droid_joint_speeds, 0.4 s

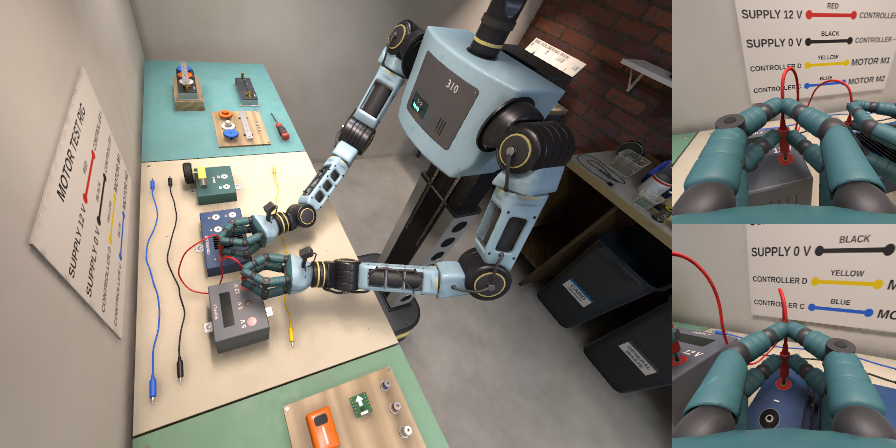R joints 22 -8 -43 48 53 33 47, 616 58 94, 95 30 7, 30 -95 5, 0, tips 18 -2 132, 19 8 132, -19 11 130, -19 -10 130. L joints 0 25 -29 89 66 21 45, 580 173 123, 98 -21 6, -20 -98 -5, 0, tips 18 3 132, 19 -7 133, -19 -11 131, -19 10 131. Torso joints 765. Base. Camera 624 528 703, -36 -57 -74, -92 35 18

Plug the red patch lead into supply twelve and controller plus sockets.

[0.07, -0.03, -0.04, -0.16, -0.03, 0.07, 0.11, 1.00, 0.000, 0.000, 0.000, 0.000, 0.000, 0.000, 0.000, 0.000, 0.000, 0.000, 0.000, 0.000, 0.05, 0.00, -0.05, -0.08, -0.03, 0.04, 0.07, 1.00, 0.000, 0.000, 0.000, 0.000, 0.000, 0.000, 0.000, 0.000, 0.000, 0.000, 0.000, 0.000, 0.000, 0.000, 0.000, 0.000]
